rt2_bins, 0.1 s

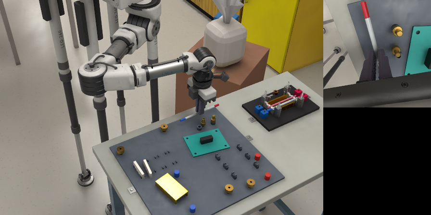R 558 -20 47, 0 0 -100, 97 -24 0, 7. Base. Camera 1258 -885 1038, -54 52 -66, 70 72 0

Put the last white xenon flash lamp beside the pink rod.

0 132 135 141 127 127 128 239 128 128 128
